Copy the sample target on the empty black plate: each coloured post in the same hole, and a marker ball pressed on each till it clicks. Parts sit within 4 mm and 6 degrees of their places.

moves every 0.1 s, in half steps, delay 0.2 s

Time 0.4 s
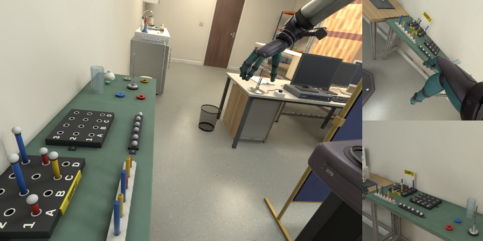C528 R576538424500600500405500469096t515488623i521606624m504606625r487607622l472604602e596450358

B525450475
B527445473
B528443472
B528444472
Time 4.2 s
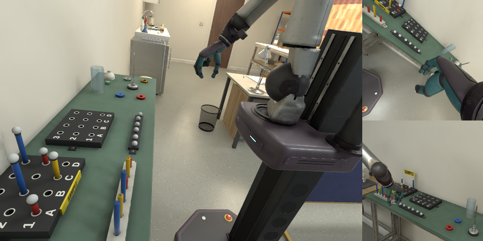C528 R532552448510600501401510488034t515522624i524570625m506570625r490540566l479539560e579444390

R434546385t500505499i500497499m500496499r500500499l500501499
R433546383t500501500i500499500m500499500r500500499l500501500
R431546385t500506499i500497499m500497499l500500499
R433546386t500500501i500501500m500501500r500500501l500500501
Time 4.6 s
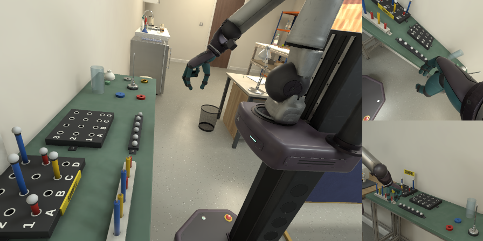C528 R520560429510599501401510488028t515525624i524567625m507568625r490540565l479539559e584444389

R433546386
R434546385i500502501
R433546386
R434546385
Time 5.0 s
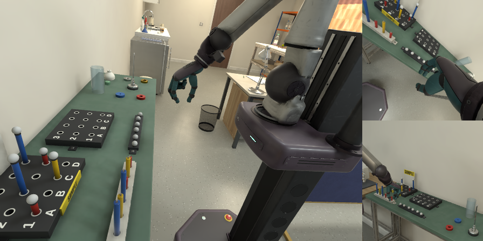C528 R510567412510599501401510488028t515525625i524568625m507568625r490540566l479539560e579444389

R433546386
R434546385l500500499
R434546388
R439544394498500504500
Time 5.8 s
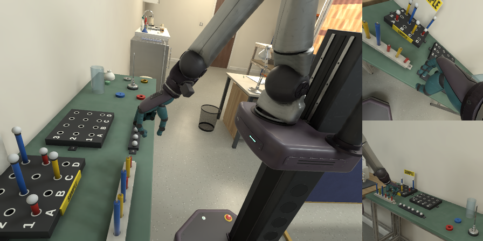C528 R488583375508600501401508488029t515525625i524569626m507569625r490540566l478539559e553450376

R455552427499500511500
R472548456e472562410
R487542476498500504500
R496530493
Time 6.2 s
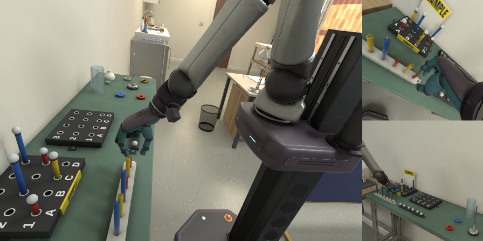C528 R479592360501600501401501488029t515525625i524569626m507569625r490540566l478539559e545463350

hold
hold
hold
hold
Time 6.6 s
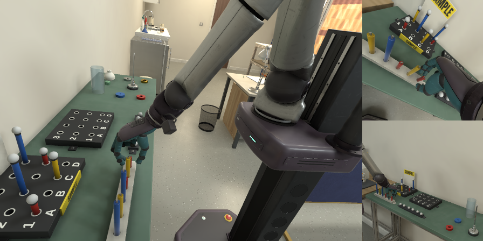C528 R478596359500600500401500488029t515525625i524569626m507569625r490540566l478539559e543467345

hold
hold
R504498505
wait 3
R500496503
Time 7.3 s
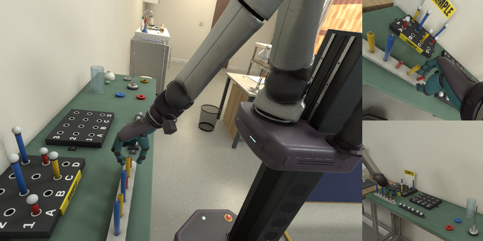C528 R478596359500600500401500488029t515525625i524569626m507569625r490540566l478539559e543467345

R497494503
R497494503
hold
hold
hold
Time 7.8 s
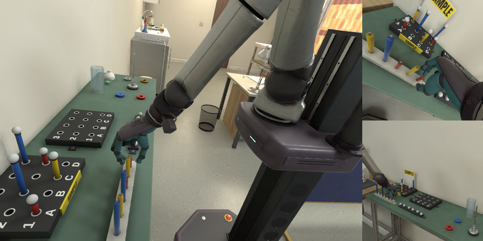C528 R478595359500600500401500488029t515525625i524569626m507569625r490540566l478539559e543467346

Rt500507500i498497500m498497501
R503498503t500508500i499494499m498494498
Rt500508500i499494499
Rt501509499i500494498m499494497
Rt502509498i499494498m500494497
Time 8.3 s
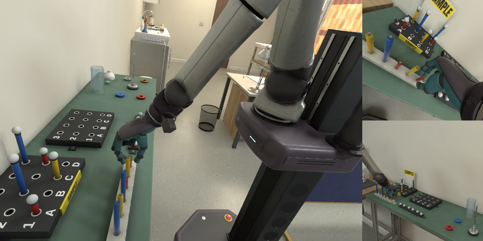C528 R478595359500600500401500488019t515531625i523564625m505564624r490540566l478539559e543466346

Rt502510498i499494498m500494497
Rt501508499i499494498m500494497
Rt500508498i499494498m500494497
Rt500510497
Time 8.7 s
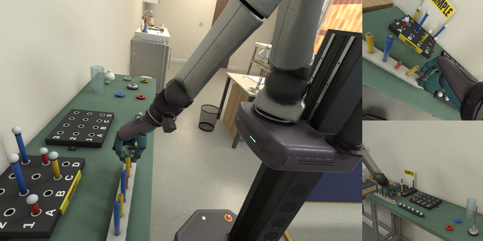C528 R478595359500600500401500488005t517539624i522559623m504558621r490540566l478539559e543466346

Rt500512496i500495498m500495497
Rt499513496
hold
hold
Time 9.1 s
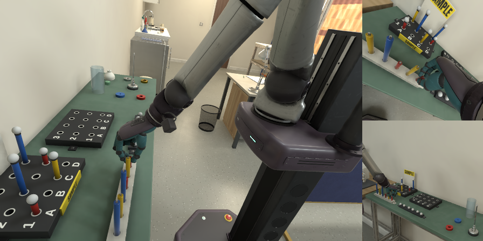C528 R478595359500600500401500488002t517540624i522558623m504557620r490540566l478539559e543466346

hold
R501476502
R498456504
R484446522500500503500
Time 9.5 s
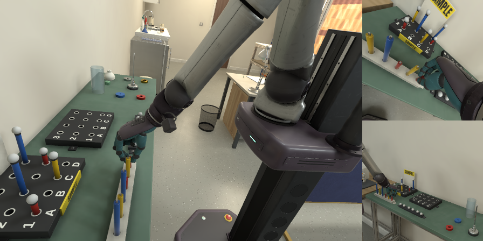C528 R478595359500600500401500488002t517541624i522557623m503558621r490540566l478539559e543466346

R467452542
R447464564500500506500
R433476585500500506500
R424484595498500507500e445504571
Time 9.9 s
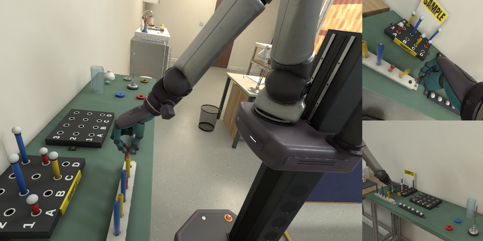C528 R475587363499600500401499488001t517541624i522557623m503558621r490540566l478539559e545461354

R421490601498500507500e441512572
R419492602e444516575
R419492602e447518583
R418492601e450520583
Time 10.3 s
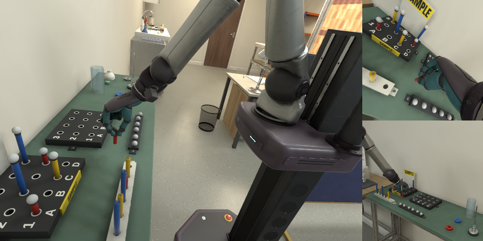C528 R460585380496600500401495488001t517542624i522557623m503558621r490540566l478539559e535461370

R419492602e451524577
R418492601e453530565
R418492601e451538550
R418492601500500500500e448546535
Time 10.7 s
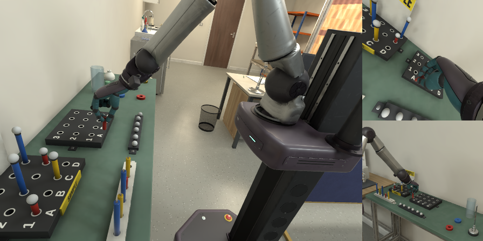C528 R448584395495600499401495488001t517542624i522557623m503558621r490540566l478539559e529464380

R418494601500500497500e444556524
R418496601500500494500e440564520
R421500598502500493500
R430510584
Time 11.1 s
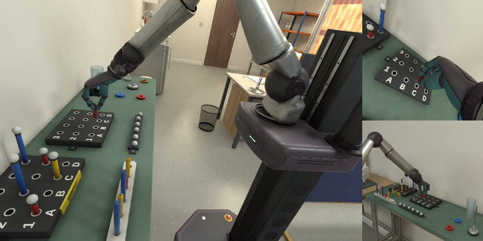C528 R434583411496600499401496488001t517542624i522557623m503558621r490540566l478539559e520471387

R444520567502500496500
R466528543
R484528522
R497520508
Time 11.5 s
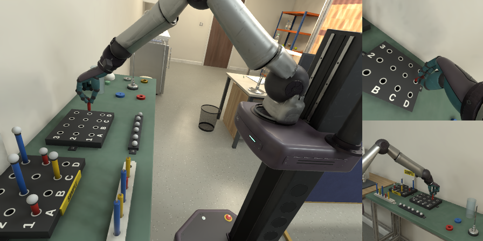C528 R422585425500600500401500488001t517542624i522557623m503558621r490540566l478539559e511482390

R500510500
hold
hold
hold
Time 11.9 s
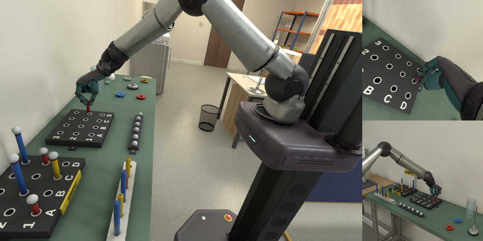C528 R421589426500600500401500488001t517542624i522557623m503558621r490540566l478539559e508486392

hold
hold
R503498497
hold
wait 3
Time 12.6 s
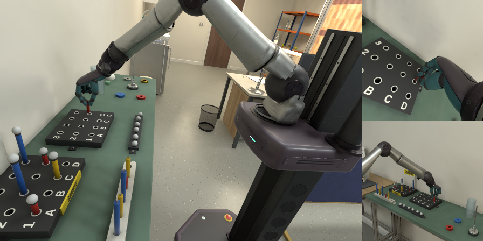C528 R421589426500600500401500488001t517542624i522557623m503558621r490540566l478539559e508486392

R506500500
R511502501
hold
R507502502
R503506503
R500510503
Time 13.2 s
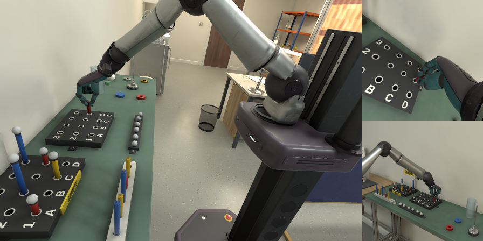C528 R422589426500600500401500488001t517542624i522557623m503558621r490540566l478539559e509486392

R501518502
R502524499
R503526500
R503524500
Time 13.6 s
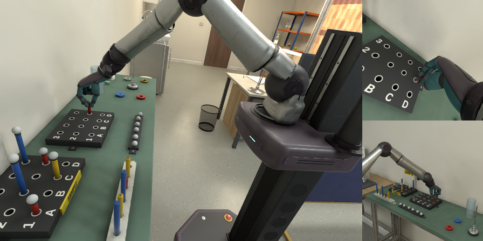C528 R422591426500600500401500488001t517542624i522557623m503558621r490540566l478539559e508487393

hold
hold
R502500499
hold
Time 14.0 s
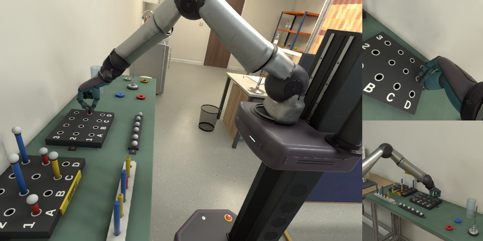C528 R422595426500600500401500488001t517542624i522557623m503558621r490540566l478539559e507489394

hold
hold
Rt499508497i499497499m501496498
R503498500t500503499i500499499m500498499
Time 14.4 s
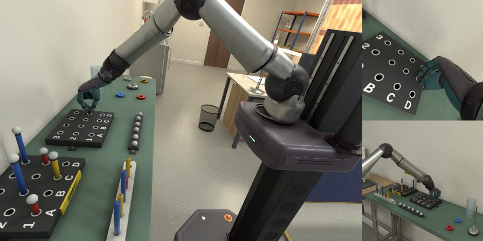C528 R422595426500600500401500488001t517542624i522557623m503558621r490540566l478539559e507489394

R503494500t500499500i500501500m500501500
R503488500t500497500i500503500m500503500
R501470502t500495500i500505501m499505501
R503452497t499483500i500513502m500513503
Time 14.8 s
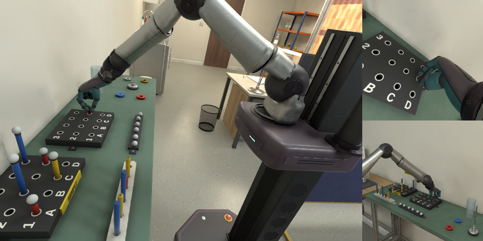C528 R422595426500600500401500488004t517540624i523559623m503559621r490540566l478539559e507489394

R514438483t499486500i501511502m502512504
R529434464t499490500i501504501m503506503e536444471
R551446434t499497500m503498501e548432461
R569460411e558426454
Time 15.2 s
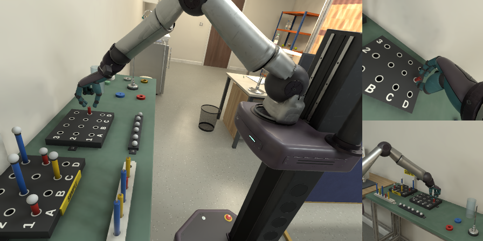C528 R423589426500600500401500488028t516528624i523570625m503570624r490540566l478539559e509485392

R581478392m501498500e563428453
R586488385
R589496383
R589498383
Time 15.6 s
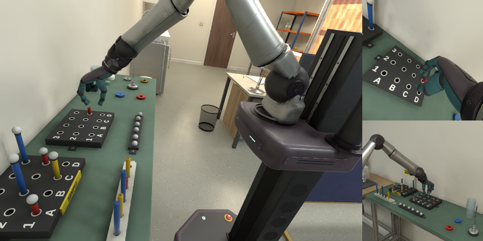C528 R432581413499600500401499488029t515524624i524569625m506569625r490540566l478539559e518473385

R590500384
R590500384
R590500384
R590500384
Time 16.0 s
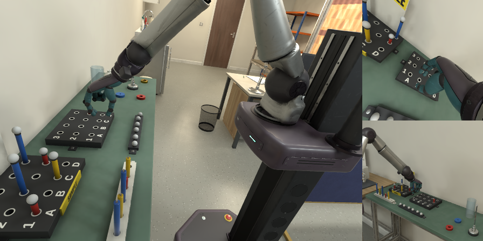C528 R446581393499600500401499488029t515524624i524569625m506569625r490540566l478539559e529463379

R592500386
R590500384
R589502386
R586506388
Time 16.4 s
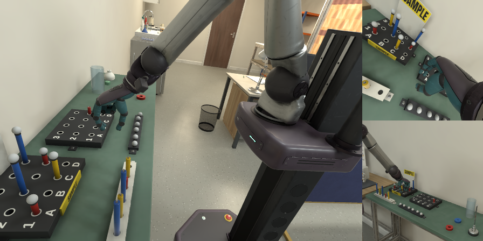C528 R462581371500600500401500488029t515524624i524569625m506569625r490540566l478539559e542457367

R576516405
R559526425500502500500
R537532454e527532421
R519534479e508534440
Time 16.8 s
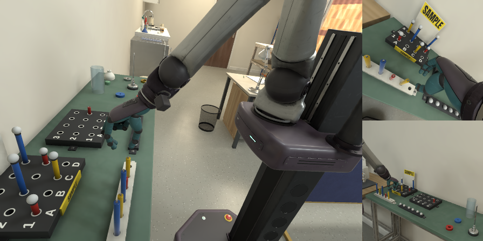C528 R476582353500600500401500488029t515524624i524569625m506569625r490540566l478539559e553458351

R506524495e498524464
Re496514483
R501502502
hold
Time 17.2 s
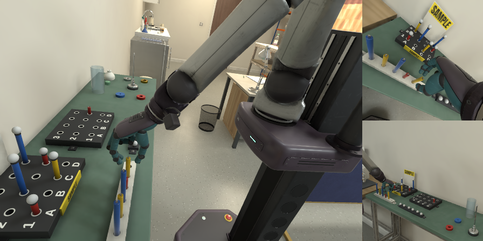C528 R479587349500600500401500489029t515524624i524569625m506569625r490540566l478539559e554463343

hold
hold
hold
R503500503
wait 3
Rt500507500i498497500m498497501
Ri499494498m498494498
Rt500507500i499494499m499494498
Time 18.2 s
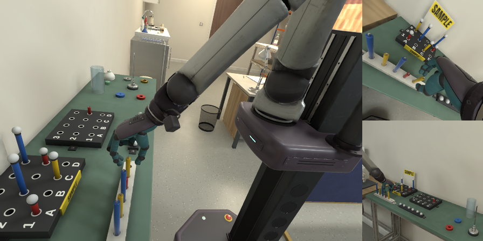C528 R479588349500600500401500489029t515524624i524569625m506569625r490540566l478539559e554463343

Rt501508499i500494498m499494497
Rt501508499i500494498m500494497
Rt501508499i499494498m500494497
Rt501507499i499494498m500494497
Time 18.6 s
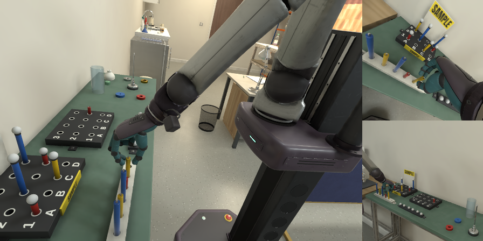C528 R479588349500600500401500489014t516533624i522562624m505562623r490540566l478539559e554463343

Rt500508499i499494498m500494497
Rt500509498i500494498
Rt499511497i500495498m500494497
Rt499513496
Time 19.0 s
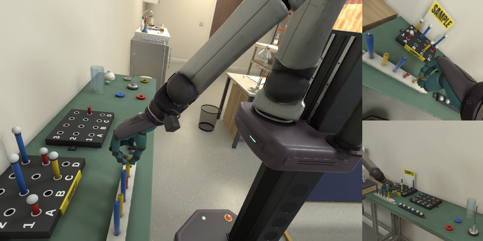C528 R479588349500600500401500489004t517538624i522556622m504557621r490540566l478539559e554463343

hold
Rt499511496i499497499
hold
R501488504
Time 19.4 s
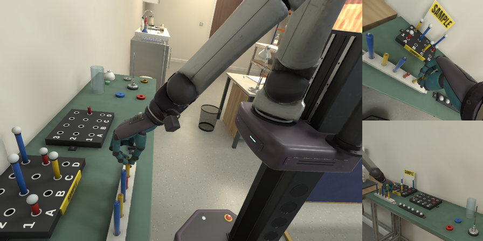C528 R479588349500600500401500489001t517540624i522555621m503558621r490540566l478539559e554463343

R501466504
R493450517
R481448536
R464458563498500504500
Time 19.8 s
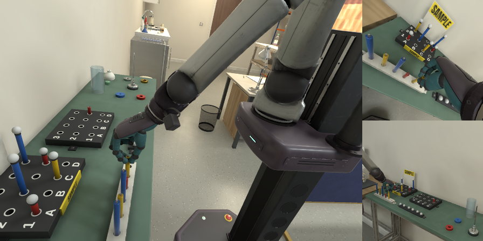C528 R479585349500600500401500489001t517540624i522555621m503558621r490540566l478539559e555459348

R447470586e464484568
R438478602498500507500e452496560
R431486610498500507500
R430490614
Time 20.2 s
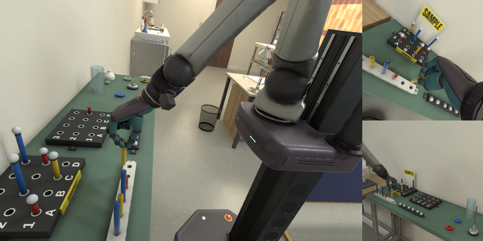C528 R474579357498600500401498489001t517540624i522555621m503558621r490540566l478539559e552456358

R431492616
R430492614500500503500e444514567
R430490614e447520554
R430492614500500500500e445528543
